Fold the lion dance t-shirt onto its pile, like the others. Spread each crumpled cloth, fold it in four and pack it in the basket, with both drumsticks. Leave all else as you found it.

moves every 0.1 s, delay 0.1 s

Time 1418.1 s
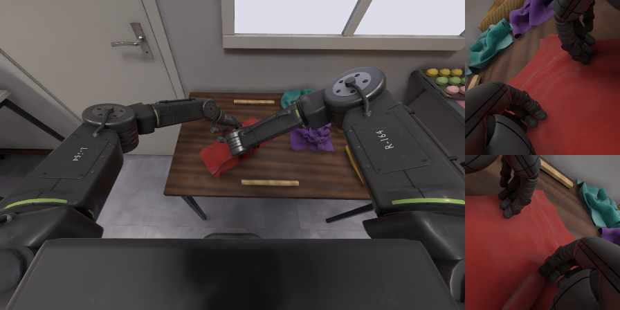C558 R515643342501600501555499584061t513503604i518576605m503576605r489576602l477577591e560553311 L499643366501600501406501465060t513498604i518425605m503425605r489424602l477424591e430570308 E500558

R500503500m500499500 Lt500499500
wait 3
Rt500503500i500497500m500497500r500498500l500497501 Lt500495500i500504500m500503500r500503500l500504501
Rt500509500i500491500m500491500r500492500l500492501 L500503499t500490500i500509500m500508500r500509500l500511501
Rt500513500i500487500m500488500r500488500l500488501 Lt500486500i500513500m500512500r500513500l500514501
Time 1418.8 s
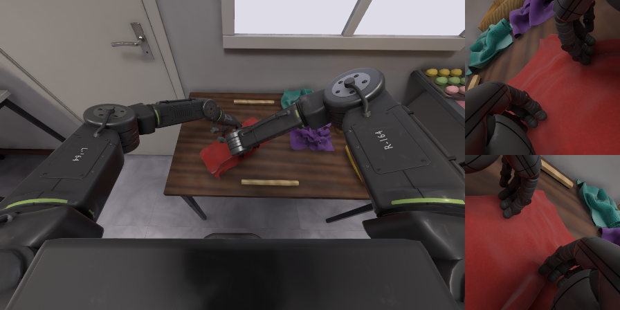C558 R515643343501600501555499584060t512503604i517574605m503575605r489575602l477576592e560554312 L499643366501600501406501465058t513497604i518427605m503425605r489426602l477426592e431570309 E500558

Ri500487500m500488501r500488500l500489500 L500502499t500486500i500512500m500512500r500512500l500511500
R501502500t501512500i500488500m500488501r500488500l500490499 Lt500488500i500512500m500512500r500512500l500510500
R501502500t501511500i500489500m500489500r500489500l500491500 Lt501489500i500510500m500511500r500507500l500503500
Rt501510500i500495500m500493500r500494500l500496500 L500503499t501490500i500505500m500504500r500505500l500504500
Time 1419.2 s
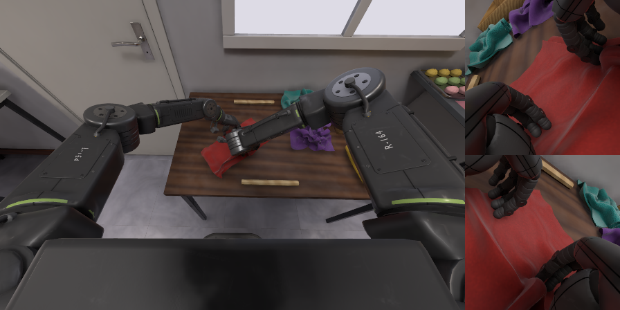C558 R515643343501600501555499584034t512514604i518559605m503562605r489560602l477561592e560554311 L499643366501600500406501465033t512486604i518440605m503440605r489441602l477441592e431570309 E500558

Rt500509500i500496500m500495500r500496500l500496500 Lt501490500i500505500m500504500r500504500
Rt500504500m500496500 L499503499t501495499i499505499r500506500l500506500
Rt500505500 Lt502484496i499512497m500506499r500506500l500506500
Rt501508498i500496499m500498499r500495500l500495500 L500502499t503474490i499518494m500509497r500506500l500506500
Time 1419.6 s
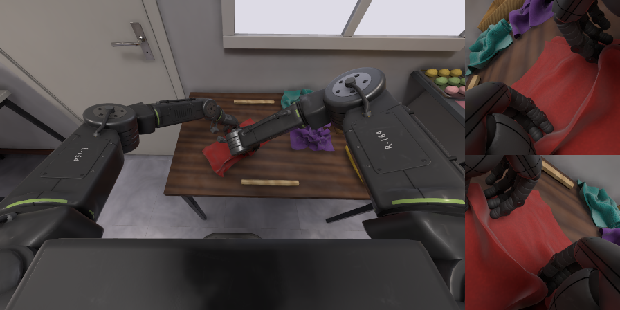C558 R515643343501600501555499584023t512520605i518554606m503556605r489554602l477556592e560554312 L499643366501600500406501465021t512479604i518445606m503445605r489447602l477446592e431570309 E500558

R501502499t502519495i500490497m500495498r500495500l500495500 Lt503476490m500508497
Rt503525491i499487496m500493498r500495500 L499501499t501486495m500506499r500504500l500504500
Rt502519494i499490497m500495499l500498500 L499502499t500493498i499508498m500504500
Rt500508498i500495499r500498500l500498500 Lt500497500i499506499m500503500r500503500l500503500
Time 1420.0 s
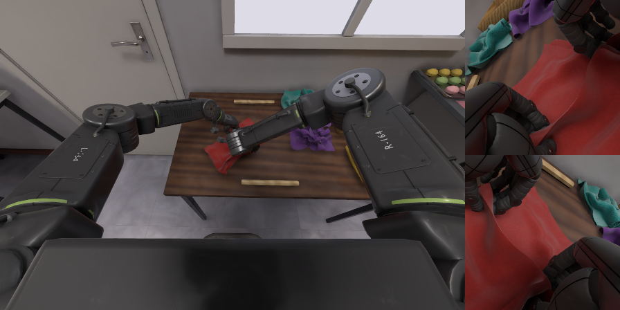C558 R515644342501600500555499584002t514534601i517547604m503551604r489549602l477551592e560554311 L499643365501600500406501465001t514465600i518452604m503451604r489453602l477451592e430570308 E500558

R501501500t500502500i500497499r500498500l500497500 Lt500500501r500503500l500503499
R501502500t500500501i500497499m500499500r500497500l500497500 Lt499502501i500505499m500503500r500503500l500503499
Rt499498501i500498500m500499501l500497500 Lt499503501i500503499m500502500r500503500
Rt499497501i500499500m500500501 Lt499503501i500502500l500502500
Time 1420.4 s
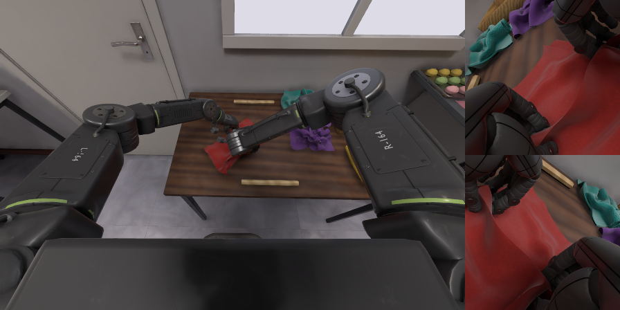C558 R515644342501600501555499584002t514534602i518547604m503550604r489546603l477548592e560554311 L499643365501600501406501465002t514467602i517453605m503452605r489456602l477455591e430570308 E500558

Rt499496501r500498499 Lt499504502m500501500
R500503499 L499503500i500501500
Rt499497501i500500501 Lt499504501
R500502499i500501501 Lt499504501i500501500r500501500
Rt500497501 L499503499
Rt500498501l500499500
hold
hold
Rr500499500 Lt499504501
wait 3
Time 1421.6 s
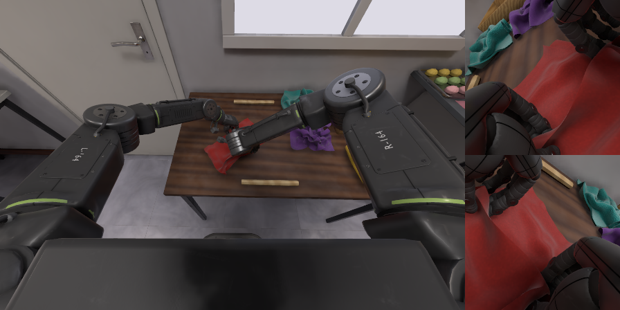C558 R515643343501600501555499584006t513530604i518547605m503550605r489544602l476545592e560554311 L499643366501600501406501465005t514471603i518454605m503453605r489458602l477457591e430570308 E500558

R500501499t500499500i500499500m500499500 L499501499t499501501
Rt500505498i500497499m500498500 L499500499t500495499i500504499m500502500
R500500499t501511496i499493498m500497499 Lt500489497i500507498m500503499
Rt501515495i499492497m500496499 Lt501486495i499509497m500505499r500501500l500501500
Rl500499500 Lt501486495i499509496
Ri500492497m501496499r500499500 Li499510496m501505498r500502500l500502500
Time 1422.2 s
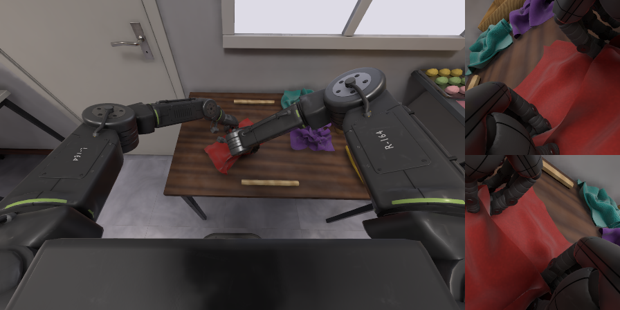C558 R515643342501600501555499584001t513533603i517546605m503548604r489544602l476545592e560554311 L499643365501600500406501465001t514468603i518455605m503454605r489459602l477457591e430570308 E500558

Rt501513495i500491497r500498500l500498500
Lt501486495l500502500
Rm500495498
Rt501514494i499491496r501498500
Li499511496m500505498r500501500
Ri499490496
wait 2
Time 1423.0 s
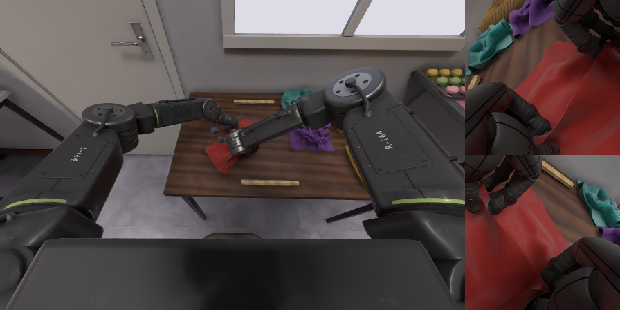C558 R515643342501600501555499584000t514533603i519545605m503546604r490542603l476543592e560554311 L499643365501600501406501465000t514468603i518455606m504456605r489461602l477460591e430570308 E500558

R500494500l501499500 L499495499t500485494m500505498l500501500
R500487500499500500500 L499487499
R500478500 L499479499
R500473499499500501500 L500473499500500501500i498512495
R501468499e508478498 L501469498
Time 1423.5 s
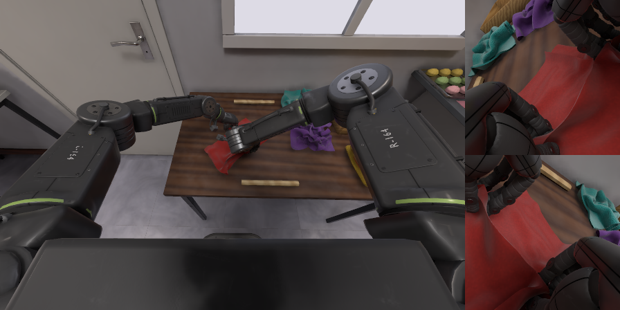C558 R515640342501600500555500584000t514533603i519545605m503546604r490541602l477542592e561552310 L498640365501600500406501465000t514468603i518455606m504457605r489461602l477460592e429568308 E500558

R501465499e503470498 L501465499e496479503
R501462499e499463497 L500462499e494477502
R500459500e499461496 L500459499e494475502
R500455500500498499500e497456493 L499456498500499499500e492474500
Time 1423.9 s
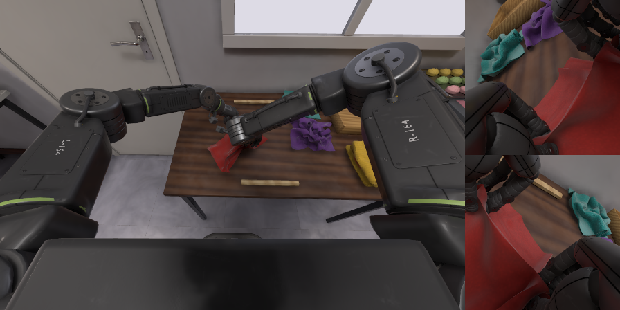C558 R515629342500600500555500584000t514533603i519545605m503546604r490541602l477542592e563543310 L498629365500600501406500465000t513468603i516455606m504457605r489461602l477461591e427562309 E500558

R501452501501497499500e499455490 L498452498500497499500
R502449502501495498500e500452487 L498449498501495498500
R503448503502493498500e500451484 L497448498502493498500i501512496
R503449504502491497500e503455483 L497449499502491497500
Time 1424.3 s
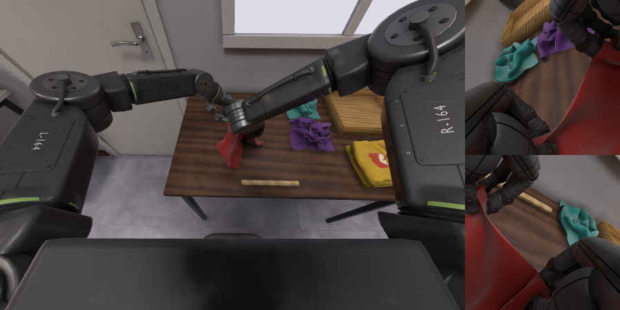C558 R515615343501600501552499585000t514533603i519545605m503546604r490541602l477542592e563530307 L498615365501600501408501462000t513468603i516455606m504457605r489461602l477461591e424553309 E500558

R504452505502490497500e507463483 L497452498502490497500m500505498
R504457506502489497500e511472485 L497458498502489497500t501484494
R505463507502488497500e514479486 L498463498502488497500
R506467509503486497500e516483487 L498467498503486497500i499512495
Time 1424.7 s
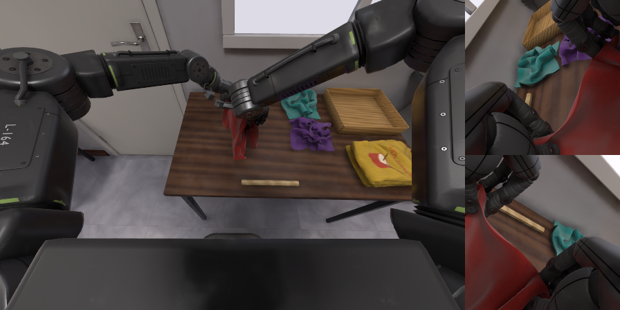C558 R516601345503600503543496590000t514534603i519545605m503546604r490541602l477542592e565517302 L497601365504600504412505452000t514468604i518456606m503457605r489461602l477461591e420543307 E500558

R508471510503484497500 L498470498503485497500m501505498
R509473511504482497500e525494489 L498473498503483497500
R509475512504481497500 L499475497503481497500t501483493
R510478513504480498500 L499477497503480498500
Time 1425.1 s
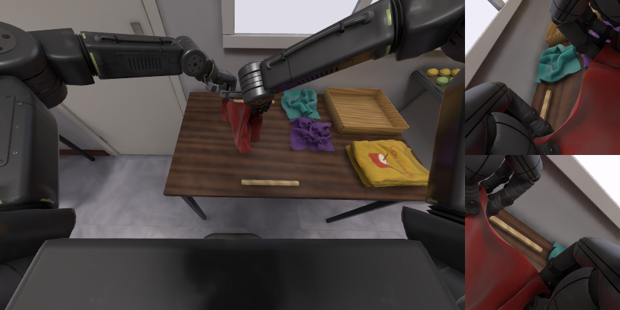C558 R518592348506600507527492596000t514534603i519545605m503546604r490541602l477542592e570512298 L496592365506600507421509439000t514468604i518456606m504457605r489461602l477461591e418534304 E500558

R510480515504480498500e530504491 L499479497504479498500
R510481515504480498500e532510493 L499481498504480498500
R510483515505480498500 L499483498504480498500
R509485515505481499500 L500484498504481498500
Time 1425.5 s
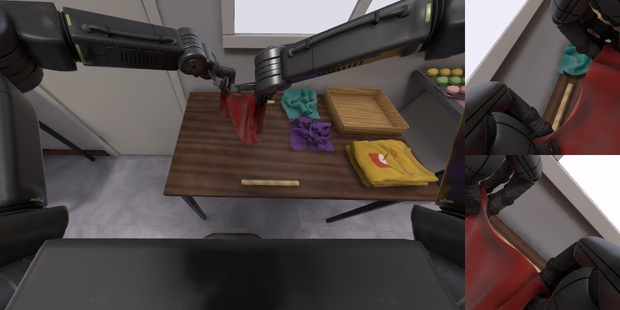C558 R521586353506599512506488599000t514534603i519545605m503546604r490541602l477542592e579513295 L496586365506599512436513424000t514468604i518456606m504457605r489461602l477461591e418524302 E500558

R508486516505482499500 L500485498504482499500
R507487515505484499500 L501486499505483499500
R506488515504485499500 L502488500505484499500
R506489515504486499500 L503489501505485499500
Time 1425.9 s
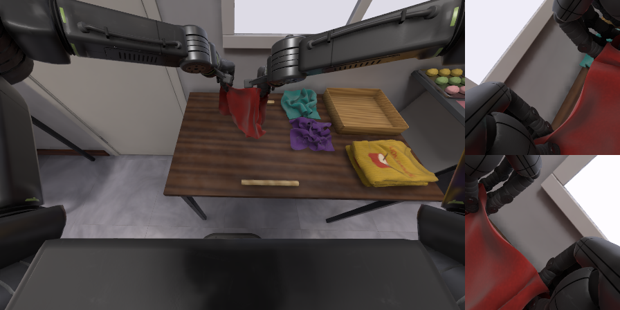C558 R523582358505598517487483598000t514534603i519545605m503546604r490541602l477542592e586515293 L496582365505598518452518414000t514468604i518456606m504457605r489461602l477461591e420520301 E500558

R505491515504486500500 L503490502504486499500
R505492514505487500500e513512498 L503491503504487499500e513494502
R505493514505489500500e513514499 L503492503504489499500
R505494512504490500500e510513500 L503494503504490500500
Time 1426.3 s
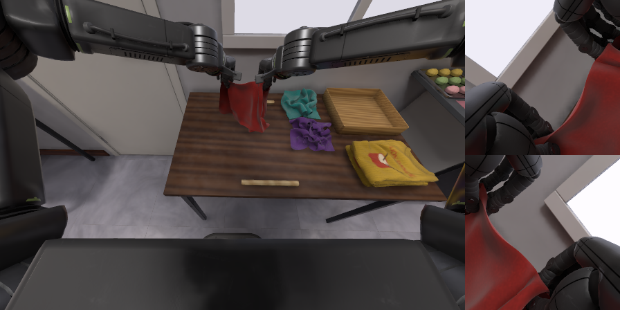C558 R525579362503598521475480595000t514534603i519545605m503546604r490541602l477542592e590516291 L497579366503598522463521409000t514468604i518456606m504457605r489461602l477461591e422519301 E500558

R504495511503492500500 L503495502503491500500
R502496507502494500500
L501497500502496500500
hold
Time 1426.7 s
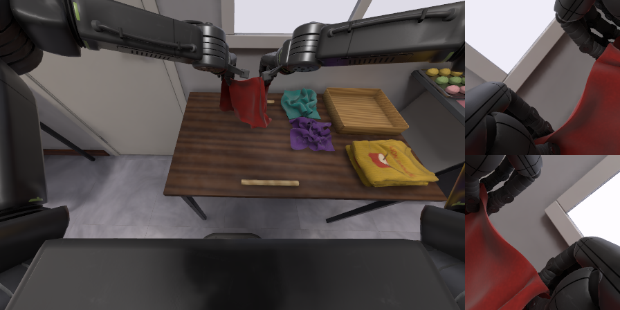C558 R526577366501597525465477591000t514534603i519545605m503546604r490541602l477542592e592519291 L498578367501597525473525407000t514468604i518456606m504457605r489461602l477461591e426517301 E500558

hold
hold
hold
hold
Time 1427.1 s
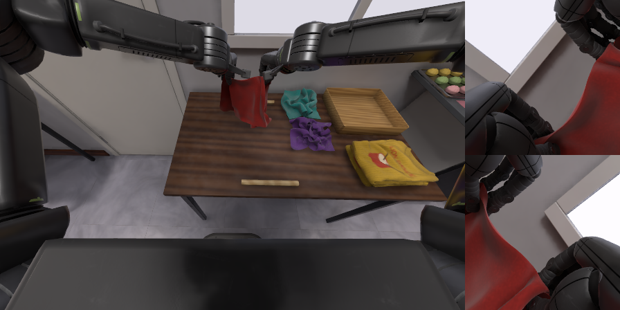C558 R526577367501597525465476591000t514534603i519545605m503546604r490541602l477542592e593519291 L498577367501596526474525407000t514468604i518456606m504457605r489461602l477461591e426517301 E500558

hold
hold
hold
hold
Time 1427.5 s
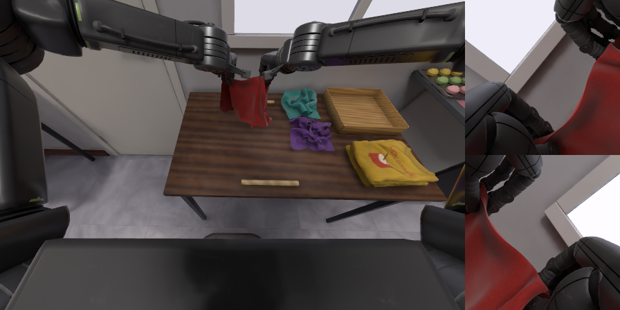C558 R526577367501597525465476591000t514534603i519545605m503546604r490541602l477542592e593519291 L498577367500596526474526407000t514468604i518456606m504457605r489461602l477461591e426517301 E500558

B500499500
B501495500
B502488500
L501500499 B503481500
